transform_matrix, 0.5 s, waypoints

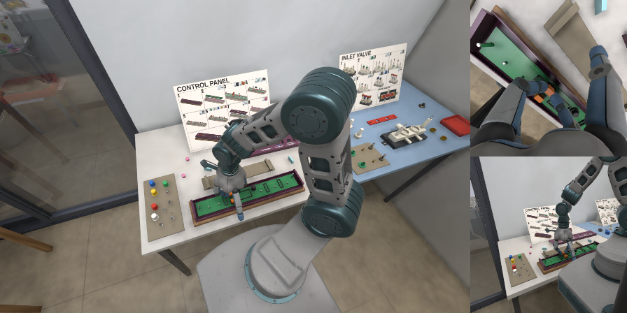R 353 8 58, 0 -1 -100, -3 -100 1, 14, tips 0 -15 158, 102 0 154, 0 17 158, -102 0 154. Base. Head -23 52. Camera 9 134 759, 56 -24 -79, -39 -92 0
matrix: 1.000 -0.032 0.000 0.353 -0.032 -0.999 -0.007 0.008 0.000 0.007 -1.000 0.058; gripper: 0.014; thumb: 0.000 -0.015 0.158; index: 0.102 0.000 0.154; middle: 0.000 0.017 0.158; ring: -0.102 0.000 0.154
base: 0.000 0.000 0.000
head: -0.397 0.915

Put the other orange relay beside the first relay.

matrix: 1.000 -0.031 0.000 0.353 -0.031 -0.999 -0.007 0.007 0.000 0.007 -1.000 0.054; gripper: 0.000; thumb: 0.000 -0.010 0.155; middle: 0.000 0.008 0.154
head: -0.395 0.915
